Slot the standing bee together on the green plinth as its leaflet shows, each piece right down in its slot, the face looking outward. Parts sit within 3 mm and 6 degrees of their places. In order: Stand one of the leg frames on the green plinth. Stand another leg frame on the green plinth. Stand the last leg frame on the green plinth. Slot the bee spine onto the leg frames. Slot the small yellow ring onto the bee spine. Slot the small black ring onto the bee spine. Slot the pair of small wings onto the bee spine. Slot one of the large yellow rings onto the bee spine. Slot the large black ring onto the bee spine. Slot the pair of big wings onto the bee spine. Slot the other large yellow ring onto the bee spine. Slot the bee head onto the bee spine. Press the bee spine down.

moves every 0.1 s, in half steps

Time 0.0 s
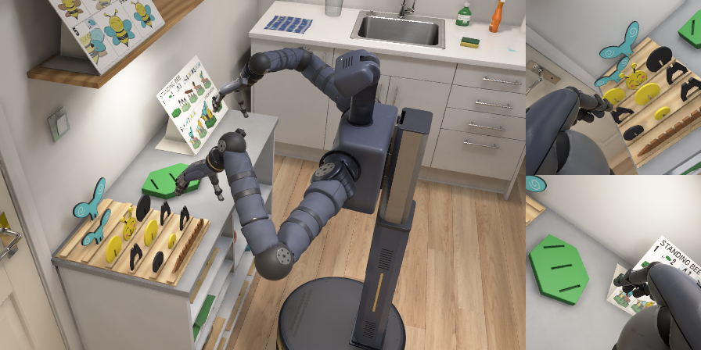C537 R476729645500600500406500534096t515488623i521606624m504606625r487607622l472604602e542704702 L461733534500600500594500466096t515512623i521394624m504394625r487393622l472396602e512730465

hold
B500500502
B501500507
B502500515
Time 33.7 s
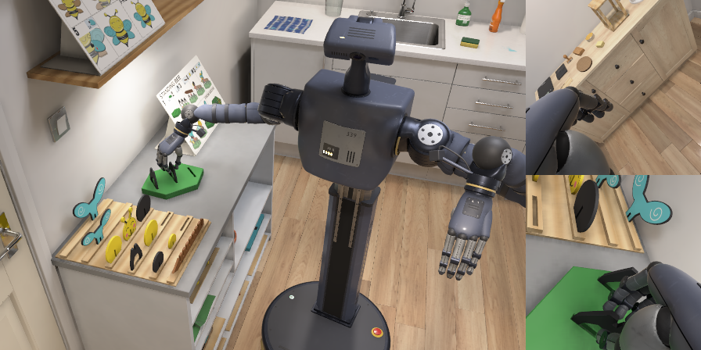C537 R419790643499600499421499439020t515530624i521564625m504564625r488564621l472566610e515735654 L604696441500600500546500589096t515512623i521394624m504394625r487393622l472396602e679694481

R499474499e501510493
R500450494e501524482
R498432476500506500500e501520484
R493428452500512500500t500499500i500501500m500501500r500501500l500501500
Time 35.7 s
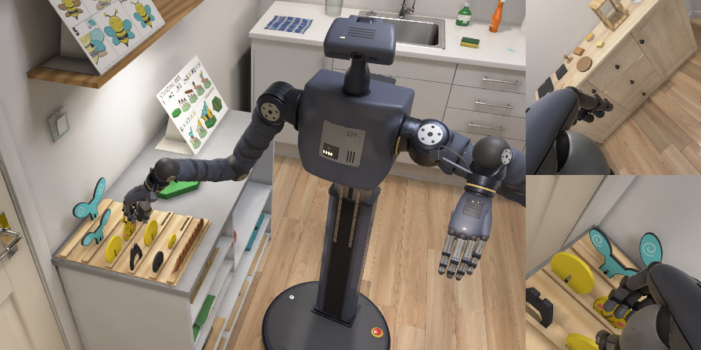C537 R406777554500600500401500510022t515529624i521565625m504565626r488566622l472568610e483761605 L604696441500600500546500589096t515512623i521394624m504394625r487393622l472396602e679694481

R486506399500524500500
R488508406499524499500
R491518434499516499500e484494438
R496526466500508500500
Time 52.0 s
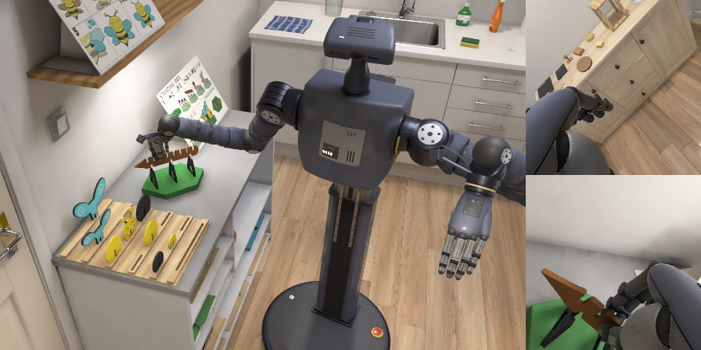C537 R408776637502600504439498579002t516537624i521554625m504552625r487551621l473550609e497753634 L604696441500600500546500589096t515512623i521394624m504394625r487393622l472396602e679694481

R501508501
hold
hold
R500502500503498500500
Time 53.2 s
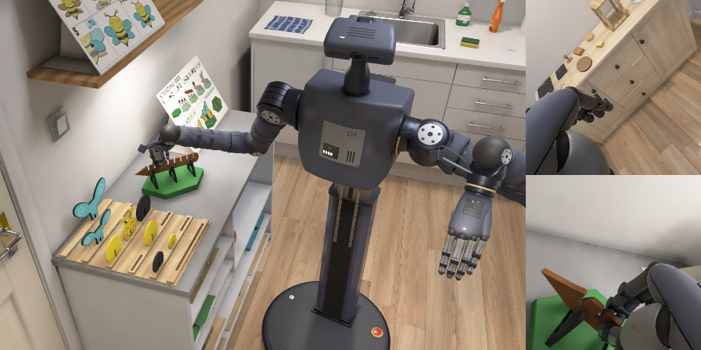C537 R408784638502600506438496579002t515537624i521554625m504552625r488551621l473550609e500754632 L604696441500600500546500589096t515512623i521394624m504394625r487393622l472396602e679694481

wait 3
Rt500505499i500497499m500499500
Rt501500500i500500501m500500501r500500501
Rt500499500i500502500m500502500r500502500l500502500
R500500500t500497499i500503499m500503499r500503500l500503500
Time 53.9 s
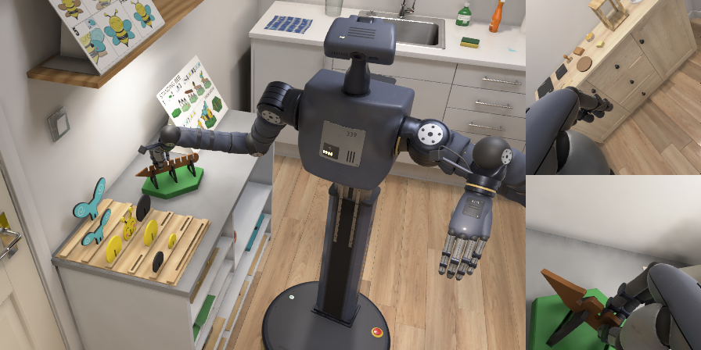C537 R408785638501600506438496579004t516535625i521555626m504553626r488552622l473550609e500755632 L604696441500600500546500589096t515512623i521394624m504394625r487393622l472396602e679694481

Rt500496499i500504499m500504499r500504499l500505500
Rt500493500i500508500m500511500r500508499l500512500
Rt500496500m500509500r500509500
Rr500508501
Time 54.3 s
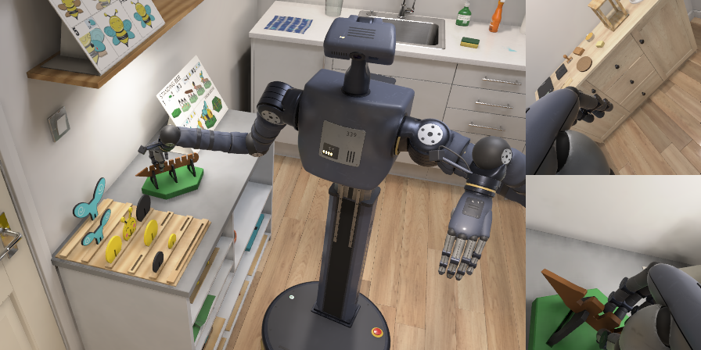C537 R408785638502600506438496579018t516529624i521563625m504563625r488560621l473562609e500755632 L604696441500600500546500589096t515512623i521394624m504394625r487393622l472396602e679694481

R500496500r500505501l500505500
R500476500e495490511
R500452500t499500501
R500444500
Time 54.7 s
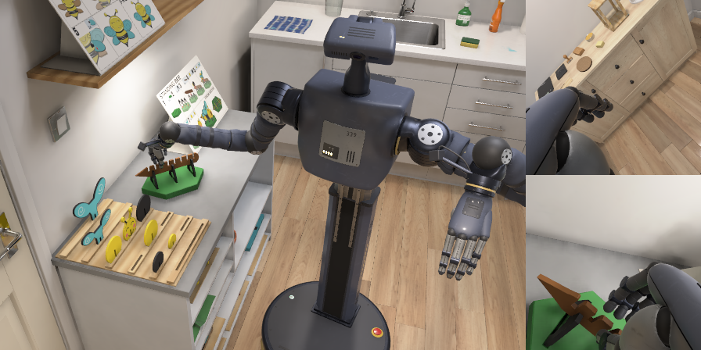C537 R407780638501600506438496579020t515529624i521564625m504564625r488565622l473566609e499753634 L604696441500600500546500589096t515512623i521394624m504394625r487393622l472396602e679694481

R500452500
R500470500
hold
hold
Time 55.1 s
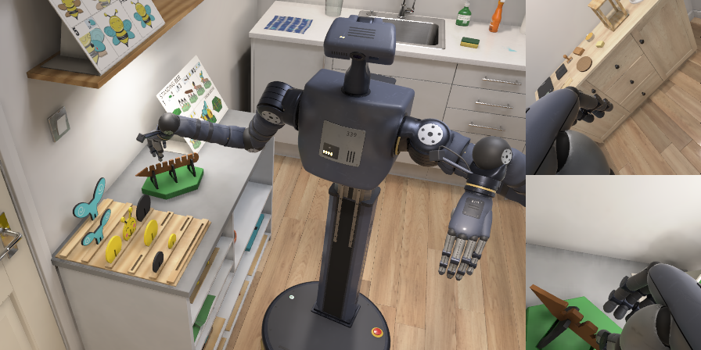C537 R408773638501600506438496579020t515529625i521564625m504564625r488565622l473566609e497752635 L604696441500600500546500589096t515512623i521394624m504394625r487393622l472396602e679694481

hold
Rt500499500i500502501
Rt500490501i499512502m500494496r500495497l500499500
Rt500476502i497527502m501482477r501481484l503488494
Rt500465499i495534498m502480461r502475465l506476479
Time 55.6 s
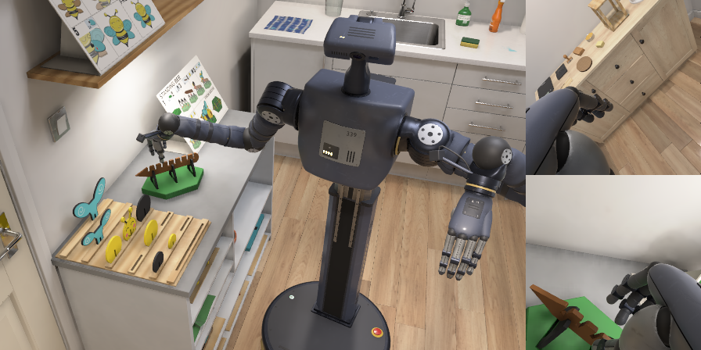C537 R408773638501600506438496579040t515513627i519585628m505550609r488550611l475558605e497752635 L604696441500600500546500589096t515512623i521394624m504394625r487393622l472396602e679694481

Rt500469497i495527496m502489459r503482456l506475462
Rm501497478r501496467l503488462
Rm500499492l500497474
Rm500500496r500500495
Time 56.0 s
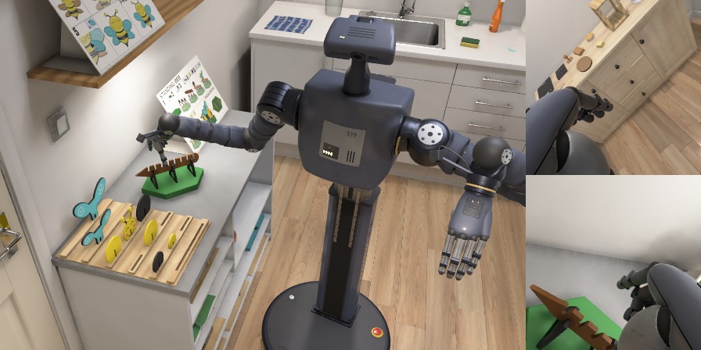C537 R408773638501600506438496579071t515488623i515605624m506543578r490540570l479539562e497752635 L604696441500600500546500589096t515512623i521394624m504394625r487393622l472396602e679694481

Ri500501500r500500498l500500496
R503502489500496500500t500512501i500493501r500500496
R509504467500492500500t500516501i500489501
R517506444500486500500t500514501i500488501
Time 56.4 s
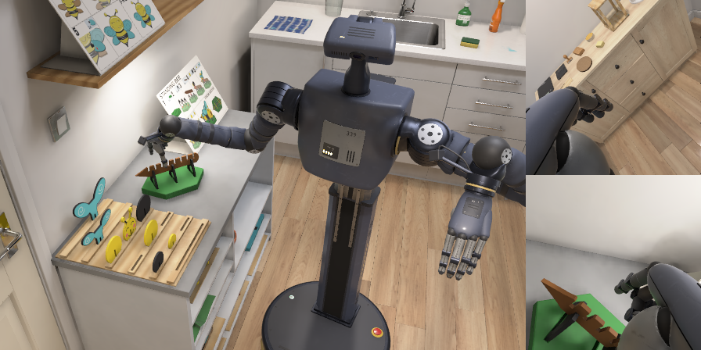C537 R409774633501600506435496576053t515501624i515595626m506543575r490540566l479539560e497752634 L604696441500600500546500589096t515512623i521394624m504394625r487393622l472396602e679694481

R523510423499482499500t500512500i500492499
R527512410497480500500t500513500i500490500e514512488
R527512407497478500500t500513500i500489500
R527512407497478500500t500511500i500489500
